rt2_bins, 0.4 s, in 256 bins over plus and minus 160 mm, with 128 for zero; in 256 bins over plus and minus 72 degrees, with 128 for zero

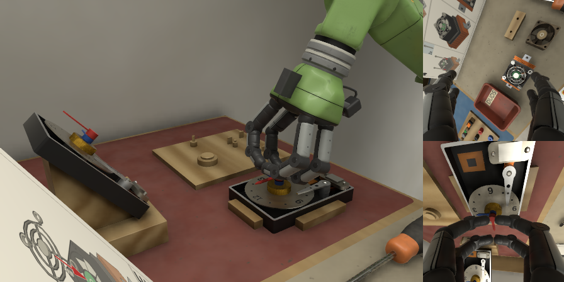R 501 -435 52, 33 -27 -91, 45 89 -10, 7, tips 18 -13 131, 18 10 131, -18 8 130, -18 -9 131. L 611 -56 148, 39 -19 -90, -92 -10 -38, 126, tips 18 74 147, 18 -74 147, -18 -74 147, -18 74 147. Camera 887 -235 273, -74 -57 -37, -60 80 -3

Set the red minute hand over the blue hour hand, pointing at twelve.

0 128 128 128 128 128 128 240 128 126 129 128 131 129 128 128 128 128 128 128 128 128 128 128 128 128 0 128 128 128 128 128 128 128 128 128 128 128 128
